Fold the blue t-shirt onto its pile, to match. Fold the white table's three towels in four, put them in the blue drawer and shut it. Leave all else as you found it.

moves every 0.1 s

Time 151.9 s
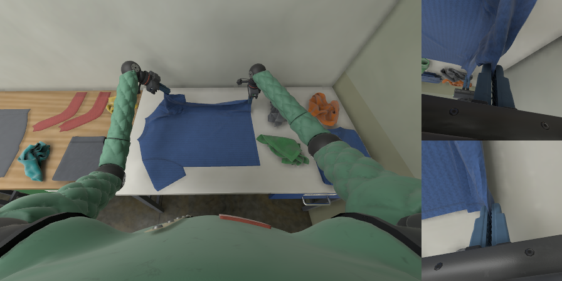C559 R560700440500600500500500600003e608640321 L440671430564574520479492598004e401662296 E500558

R501498490 L500507475508499500500
R501499490 L500508475508499500500
R501500489 L500509476508500500500
R500500489 L500511477508501500500
R501501489 L500513477508500500500
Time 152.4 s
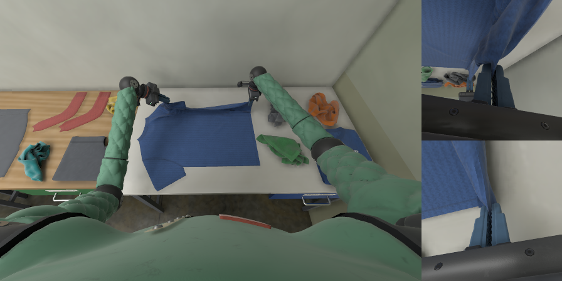C559 R560700435500600500500500600003e611642318 L440676418564571531479478595004e400670279 E500558

R501503489 L500516478508500500500
R501503489 L500517479507500500500
R500503490 L500516481507500500500
R500504491 L501517480507500500500
R500505491 L501517480507500499500
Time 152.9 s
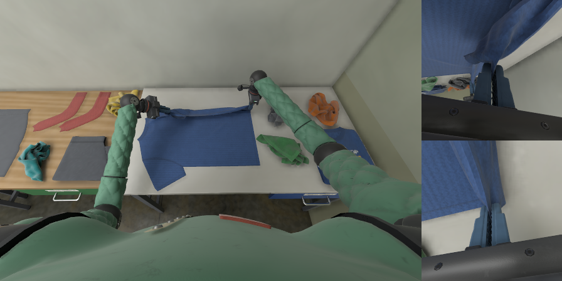C559 R561703430500600500500500600003e613644314 L440685408564566540479465591004e401676262 E500558

R501504490 L500517480507500499500
R501504490 L500518480506500500500
R500504491 L500516480506500500500
R500505491 L500517480505500500500
R500506491 L500518480505500500500
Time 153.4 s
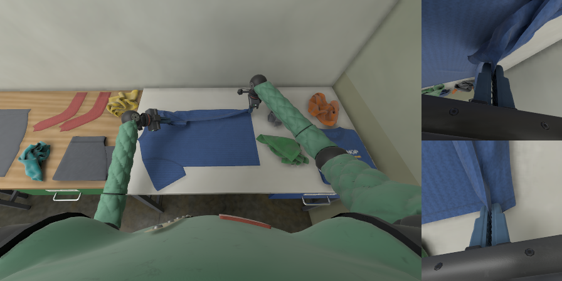C559 R561706426500600500500500600003e615646311 L440695398564561547479456587004e403679247 E500558

R500506492 L500518481505500500500
R500506493 L500518481505500500500
R500504494 L500515485504500500500
R500503495 L500511489503500500500
R500501497 L500505494
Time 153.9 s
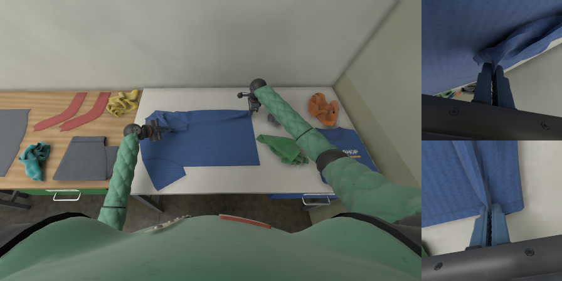C559 R561709423500600500500500600003e616648309 L441704390564557551479449584004e405681236 E500558

hold
hold
hold
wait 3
R500502495500500499500 L498505495
R500506493 L496510492
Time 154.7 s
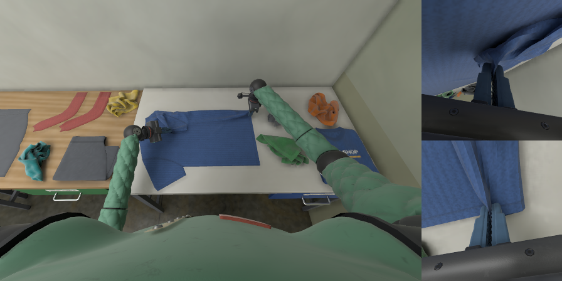C559 R561710423500600500500500600003e616648308 L440705389564557551479449583004e405681234 E500558

R500505494 L497508493
hold
L500499499500500501500
hold
hold
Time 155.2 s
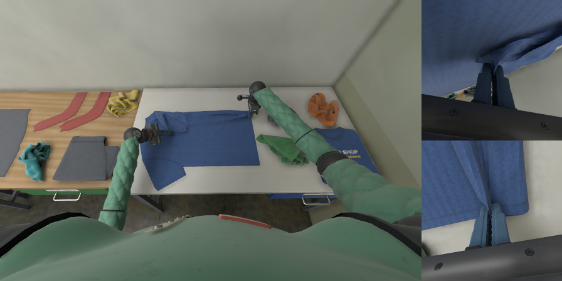C559 R561711421501600500500500600003e616648308 L440707388564558551479449583004e405681233 E500558

R500498499500500500513 L500499499500500500513
hold
hold
hold
R500499499500500500514 L499498499500500500514
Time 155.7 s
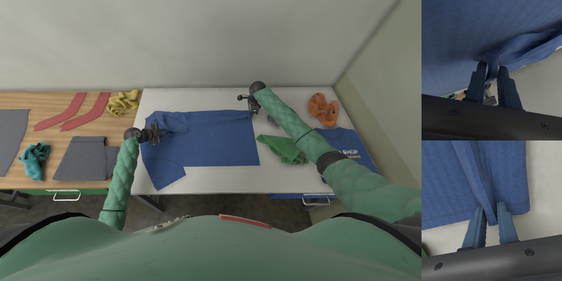C559 R561711421501600500500500600027e616648308 L440708388564558551479449584028e405681233 E500558

hold
R499498499
hold
hold
hold
R500489497 L497492494499500501500
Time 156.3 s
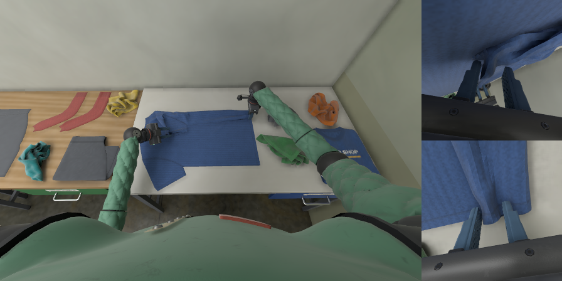C559 R561711421501600500500500600030e616648308 L440707388564558551479449584031e404680233 E500558

R501479495500500500503 L493485488498500503503
R501471489 L489478479496500506500
R500470482500500501505 L489476471493500509504
R500475473 L490477466491500512500
R500482466e512506482 L493482464490500513500
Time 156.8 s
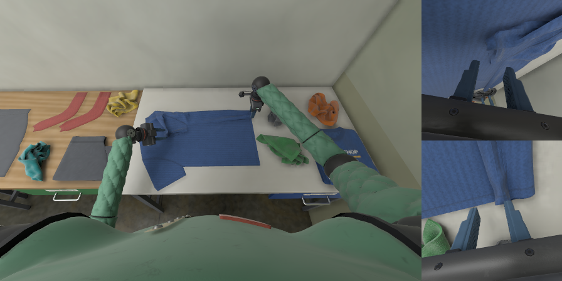C559 R561699415500600500500500600035e623647304 L435698376555570545485455588035e396678227 E500558

R500488459 L494485463489500513500
R499490456500500500503 L495488462489501513503
R500492453 L495490463490501513500
R500494451 L495492462490500513500
R500496452 L496495459489500513500
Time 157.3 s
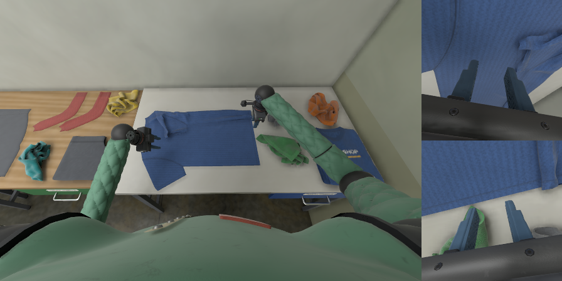C559 R561694392500600501500499600038e633650289 L432692358536588530494470595038e386674221 E500558

R499498451 L497498457489500513500
R500501453 L498503456490500512500
R500504451e513504469 L500507452490500512500
R500508453e511504469 L501511452491500511500
R500511455e510502470 L502515453491500510500
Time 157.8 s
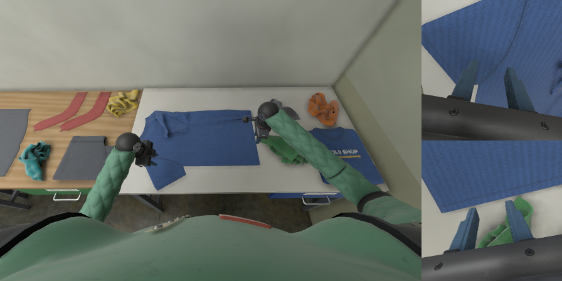C558 R561696367500600500500500600038e642652271 L432694334515598513498487599038e380670212 E500558

R500514458 L504518455492501510500
R499516461 L505520457492500509500e497494483
R499513469 L504517465494500507500
R499509478 L503512475496500505500
R499504489 L501506487498500503500
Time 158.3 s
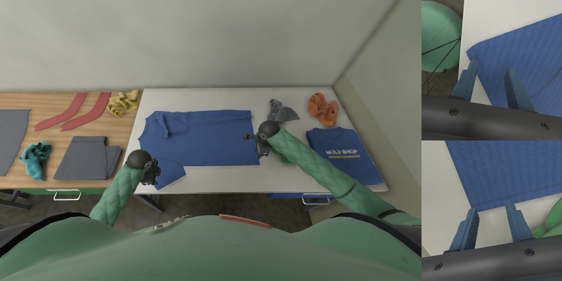C558 R561703350500600500500500600038e647651259 L434704315501600502500498600038e379667202 E500558

R500502495
hold
hold
hold
hold
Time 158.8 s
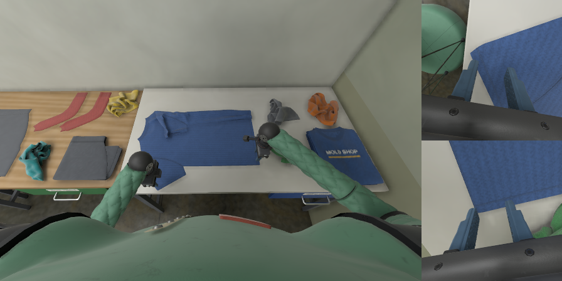C558 R561704349500600500500500600038e648651258 L434704314500600501500499600038e379667201 E500558

R500503497 L500503498
R500508496 L500509497
R500514495 L500515496499500500500
R499517495 L500517496
R499515495 L500515497
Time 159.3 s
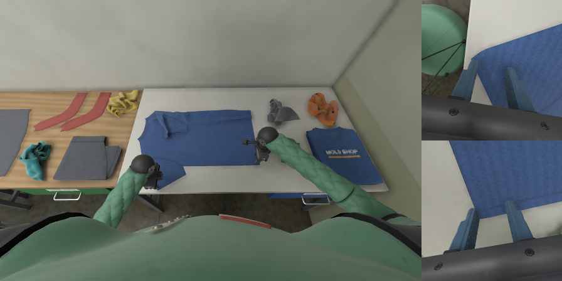C558 R561711347500600500500500600038e647652256 L434711313500600500499500600038e380667200 E500558

R500511496 L500511497
R500505497 L500505498
L500501499
hold
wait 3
R500500499 L499500499
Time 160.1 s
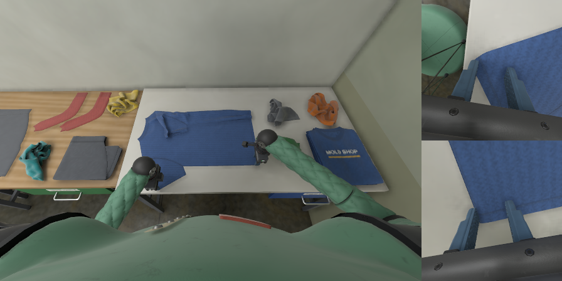C558 R561713346500600500500500600038e647652255 L434713313500600500499500600038e381667199 E500558

R500501499 L499501499
R500501499 L500502499
R499501499 L500502499
R499501499
R500501499 L499501499
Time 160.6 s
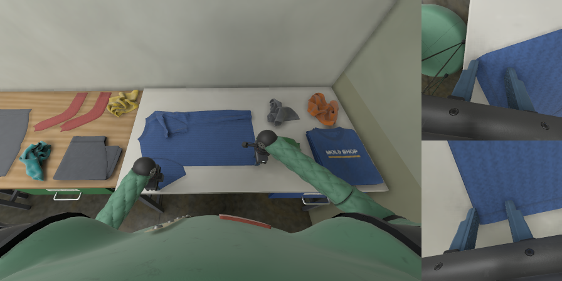C558 R561714346500600500500500600038e647653255 L434714313500600500500500600038e381667199 E500558

R500501499 L499502499
R500502499 L500502499
hold
R499501499500500500491 L499502500500500500492
R499502501
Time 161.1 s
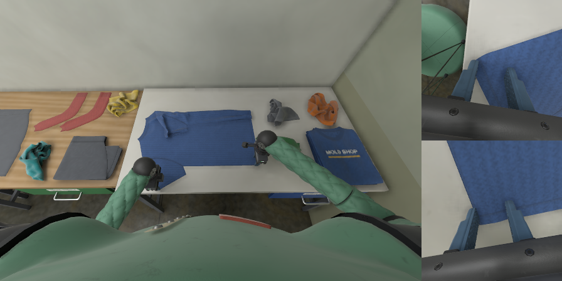C558 R561715347500600501500499600038e647653255 L434715313500600500500500600038e381667199 E500558

R500501502499500500490 L500502501500500500490
R500501502499500500497 L500502502500500500496
R500502502500500500490 L499501503500500500490
R499501501 L499501503
R499501501500500499497 L500502502500500500497
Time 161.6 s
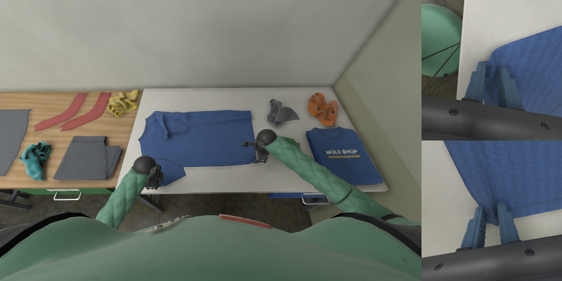C558 R561715348500600500500500600018e646653256 L434715314500600500500500600018e381668200 E500558

R500501502 L500502502
R500501502499500500494 L499501501500500500494
R499501502 L499502502
R499501502500500500497 L499502502500500500497
R499501502 L499502502
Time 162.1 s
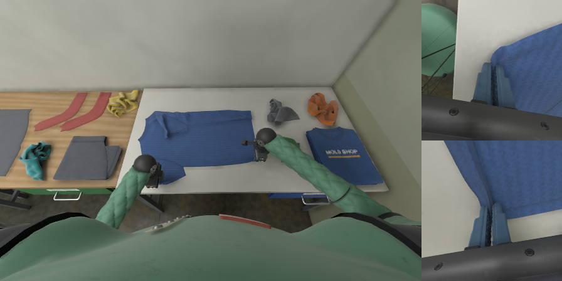C558 R561715350500600500500500600005e646653257 L434715316500600500500500600005e382668202 E500558

R499501502 L499501502
R499501502 L500501502
R500501502 L500502502
R500501501500500500490
hold
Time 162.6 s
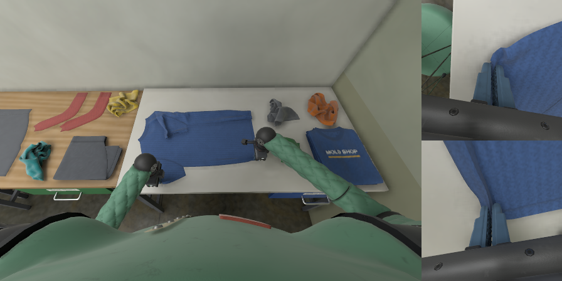C558 R561715351500600500500500600004e645653258 L434715317500600500500500600005e382669203 E500558

L499501499
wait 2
R499499501 L499497504
R499498503501500500500 L499492508
R500495505 L500486514501500500500
R500492505502500500500 L500481517502500500500
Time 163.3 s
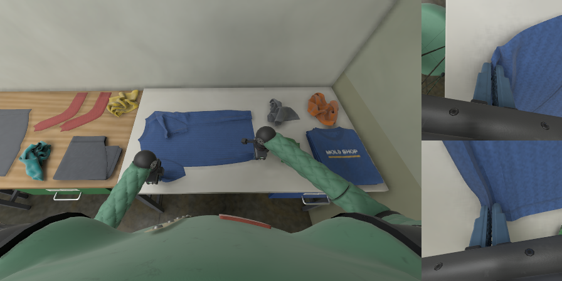C558 R561714352500600501500499600004e645653258 L434712320500600500500500600005e382670206 E500558

R500490506502500500500 L500478519502500500500
R500491505502500500500 L500478518502500501500
R499491506502500500500 L500479518502500501500
R499491506502500500500 L499478519502500500500e499504525
R499490506502500500500 L499478519
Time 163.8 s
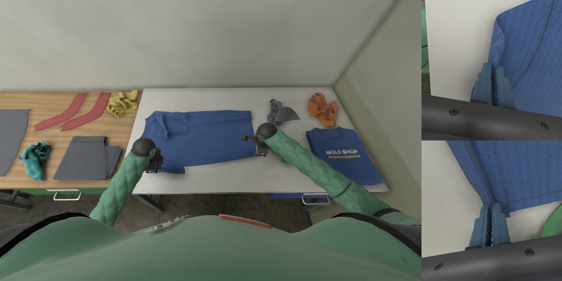C558 R561710355500600504500496600004e645653260 L434701331500600504500496600005e383672216 E500558

R500490506502500500500 L499478518502500500500
R500490506502500500500 L500478518
R500491506502500500500 L500478518502500500500
R500491506 L500478519
R500491506502500500500 L500479519502500500500
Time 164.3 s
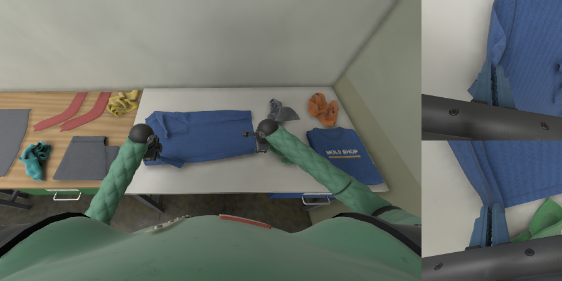C558 R561705359500600507500493600004e646652262 L434689341499600506500494600005e384673228 E500558

R499491506502500500500 L500480519502500500500
R499492506502500500500 L499479520502500500500e499499528
R500491506502500500500 L499479520502500500500e489493532
R500491507502500500500 L499479519502500500500e480488534
R499491507502500500500 L500480520502500499500e477486536
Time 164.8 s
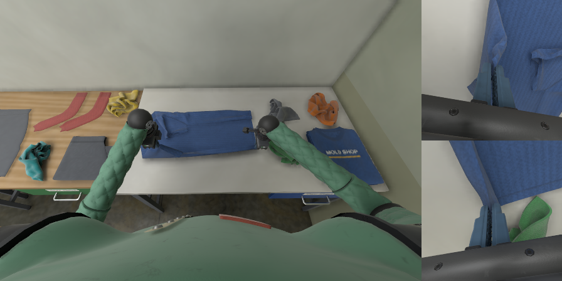C558 R561701363500600510500490600004e646651264 L434679351499600510500490600005e380671242 E500558

R499492507502500500500 L500481521502500499500e478484536
R499493507502500500500 L499484524502500500500e479483536
R500495508503500500500 L499490525502500500500e481482534
R500498508503500500500 L500497526502500500500e482483531
R500499509503500500500 L500502526503500499500e484484527
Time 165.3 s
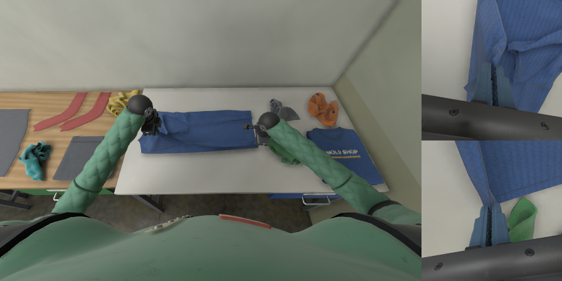C559 R561699367500599514500486599004e645651265 L434673364499599513500487599005e369662259 E500558

R500501509 L500508525503500499500e494491521
R500502508502500500500 L499511524e503497517
R500503508503500500500 L501513523502501500500
R500503508503500500500 L500513524503500500500
R500503508502500500500 L500513523503500500500
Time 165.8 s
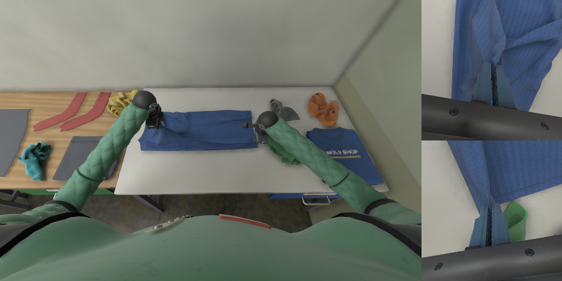C559 R561701372500598518500482598004e644652267 L434679378500599517500483599005e369660266 E500558

R500504507502500500500 L500514523
R500504507503500500500 L500515523502500500500
R500504507 L500516521503500500500
R500504507502500500500 L500517520
R500505507502500500500 L500517520502500500500e508500513
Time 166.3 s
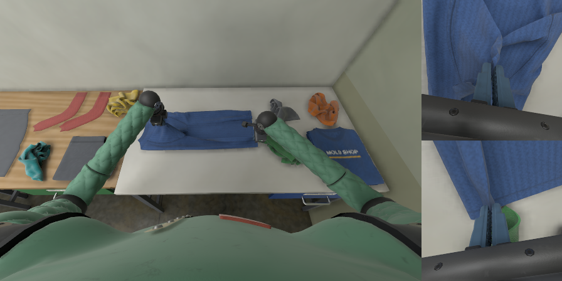C559 R561704376499598521500479598004e643652268 L434688390500598520500480598005e373661271 E500558

R500505506503500500500 L500517520502500500500
R500505506 L500518520503500500500
R500505506502500500500 L500519519
R500505506502500499500 L499518519502500500500
R500505506502500499500 L499518519502500500500
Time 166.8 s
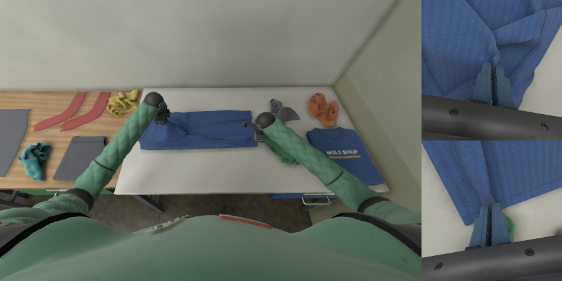C559 R561707380500597524500476597004e641653268 L434699400499597523500477597005e378662276 E500558

R500505506502500500500 L500518518503500500500
R500504505 L500515514
R500503503502500500500 L500511509
L500505505
hold
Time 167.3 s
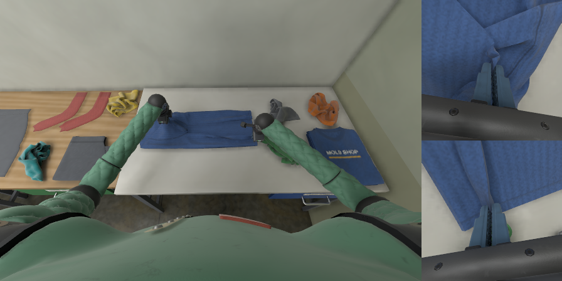C559 R561710382500596526500474596004e640654268 L434706407499597525500475597005e381663278 E500558

R500498499500500500500
hold
hold
R499499499
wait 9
R500499500500500500518 L499499499501500500517
R500501500 L499501502501500499500
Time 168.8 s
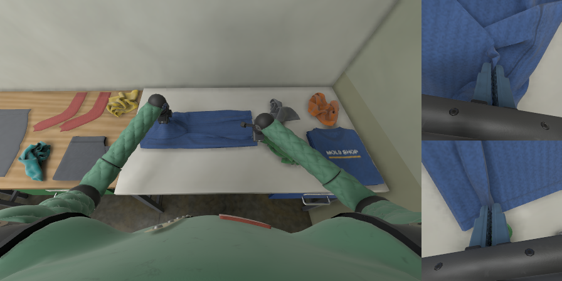C559 R561710382500597526500474597004e640654269 L434706407499597526500474597005e381663278 E500558

R500503501 L499503505
L499503505
hold
hold
hold
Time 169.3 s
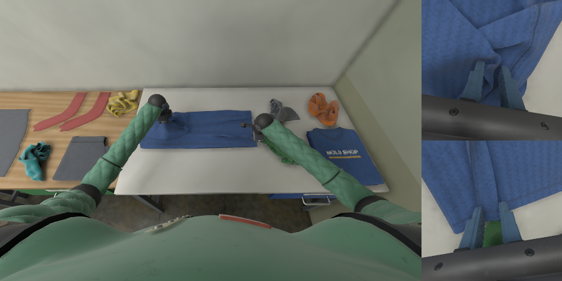C559 R561711382500597526500474597022e640654269 L434708409500597526500474597022e382663279 E500558

hold
L500498499
hold
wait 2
R499499507 L500499506e503497511
R499499517 L500499514e507495518
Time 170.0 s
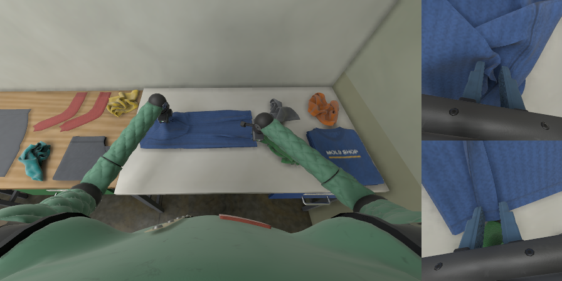C559 R561711385500597526500474597022e639654270 L434708411500596526500474596022e382662281 E500558

R500498529 L499499525e512494526
R500498535499501500503 L500500531500501500503e516493531
R499496527499503502500 L498497528499506501500e510490530
R497493513499506504505 L497493519499512503505e502487526
R497489503499508505500 L495488511499516503500
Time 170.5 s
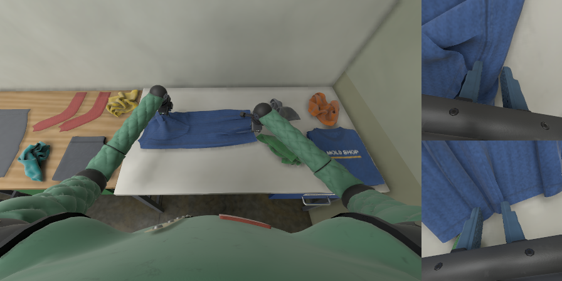C559 R560710396498597524506476597027e633655278 L433707423500597524512476596027e385658291 E500558

R495484501499508506503 L493485507498517503503
R494482501498508506500 L490483506498517503500
R493483501498508506503 L488483506498517504503
R492484501498508506500 L488484504498517504500
R492485501498509506500 L488486503498517503500
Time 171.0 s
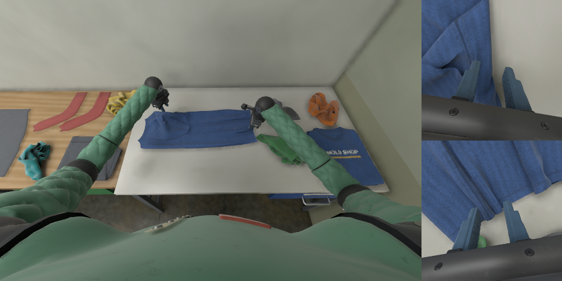C559 R557702398490597521523481595033e630657279 L428699427501598520542481589033e379650298 E500558

R492487500499508506500 L489489501500517503500
R491490498501508507500e488509497 L489490499501517503500
R490491497503508507500e487510493 L488491498502517503500
R490492495503508506503 L489491499502516503503
R489492494503508506500 L489493500503517503500
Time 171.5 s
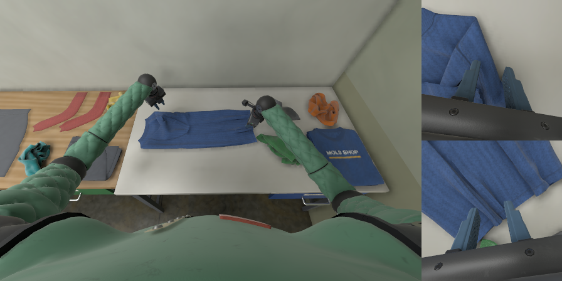C559 R552697397482595526539483590036e627661275 L422695427502598522568482571033e371645299 E500558

R488492493503508507500 L489493500503517503504
R487493491503508507500 L488493500503517503500
R486493490503508506500 L488493500502517503500e488488504
R485493488503508506500 L488493499502517503500e488488504
R483492486504508507503 L488493499503517502500e489489503
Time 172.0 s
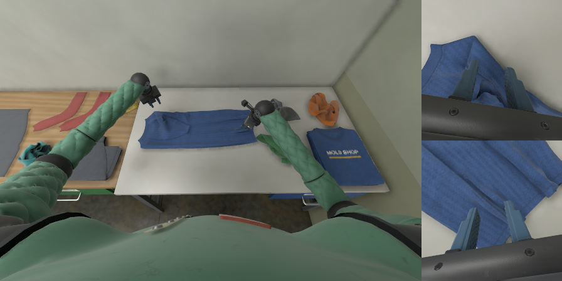C559 R545694392476591534554484583036e622666267 L416692428504597526588484545037e363639298 E500558

R483493484504508507500 L488493499503517502500
R483493483503508507500 L488493499503517503503
R482494481503508506500 L487494500503517503500
R480494480503508506504 L488494500502517503500
R479494478503508507500 L487494499502517503500
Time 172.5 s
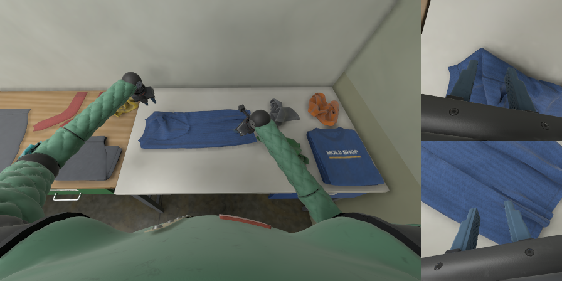C559 R535691383471586543567487573039e616672255 L409690428508596528598487515040e355633296 E500558

R479494477503508507505 L487494499503516503500
R478495475503508507500 L486496499503517503500
R478495474503508506500 L486495498503517503500
R476495473503508507500e473512469 L486495499503517503503
R476496472503508507500e471511467 L485496499502517503500
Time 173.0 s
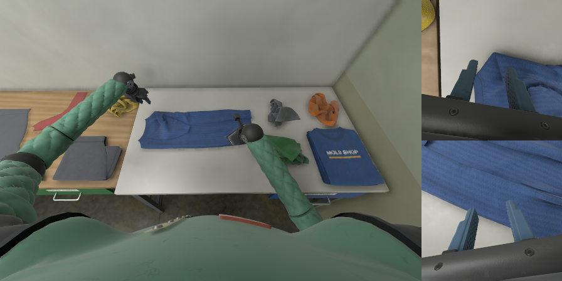C559 R523689370468579552579492561041e606678239 L401688428512595530598493484040e349628294 E500558

R475497470503508507500e470510465 L485496499502517503500
R475497469504507506503e470508465 L486497498503517503503
R474496468504507506500e468507463 L485497498503516503500
R476497470503507506500e469504465 L486497498502515502500
R480498475502506505500e473502471 L488497499502513502500
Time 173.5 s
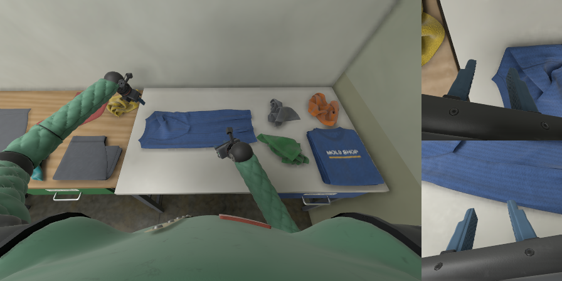C559 R510687355466573560587499550044e591681218 L393688428517594530590498456044e344623293 E500558

R485498481502505504500e479501480 L492497499502509502500
R493498490e488501492 L497498499501504501500
hold
hold
L502499499500500500500
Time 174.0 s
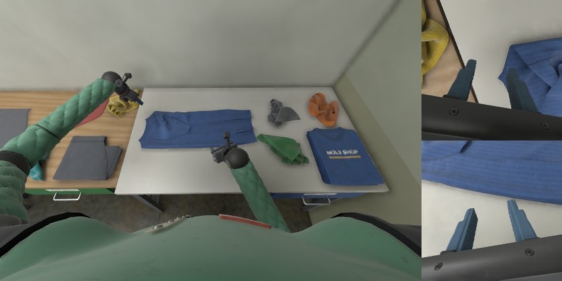C559 R507687351467571562588500547044e586681211 L392688428517594530587500451044e343622292 E500558

L501498499
hold
R501499498
L501497498
hold
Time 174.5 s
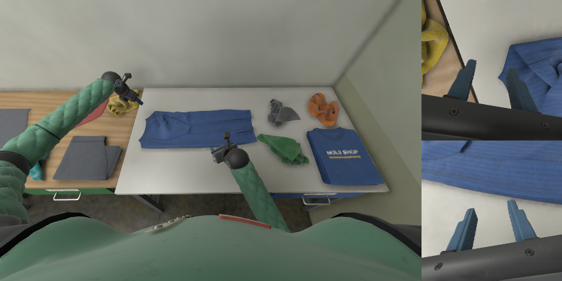C559 R507687351467571562588500547044e586681211 L392687428517594530587500450044e343622292 E500558

hold
hold
R492499501499500500500
R481499502499501500500
R469499505498502499500 L501499500499500501500
R460500506 L502500500
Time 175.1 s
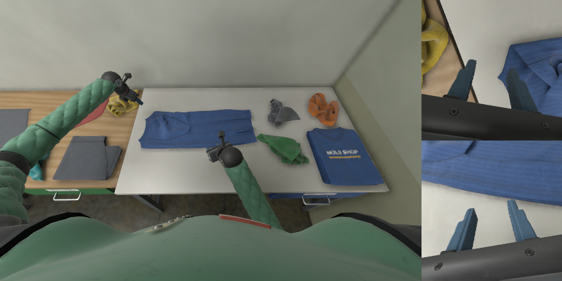C559 R500687352468572561589500546044e578683214 L392687428517594529587500451044e343622292 E500558

R455500507497501499500 L503500499498499501500
R456501507497502499500 L503501498
R457501508497502499500 L505500499499499501500
R456502508498502499500 L505501498499500501500
R457502508498502499500 L506502498499500501500
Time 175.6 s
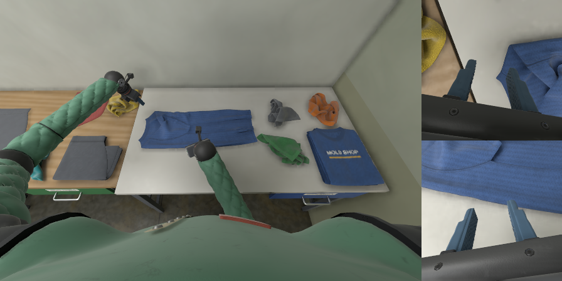C559 R477689357472576559590500543044e557685222 L394689428515595527587500451044e345622294 E500558

R457503507497502499500 L506503498499499501500
R457503508497501499500e471498530 L506503499499499501500
R456504508497501499500e484499540 L507503499498499501500
R458504509498502499500e494499549 L508504499
R458504509497502500500e492497550 L509504499499500501497
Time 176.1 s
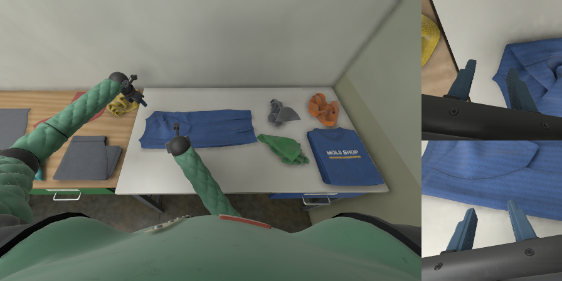C559 R454692361475579556592500540044e545684236 L397692428514596525588500453044e348624296 E500558

R457504509497502499500e490494552 L509504499499500501497
R457505508497501499500e494492558 L509504498499499501500
R456506509498501500500e499489566 L509505498499499501500
R457507510e500485570 L510507498
R458510510499500500500e498481570 L513509498
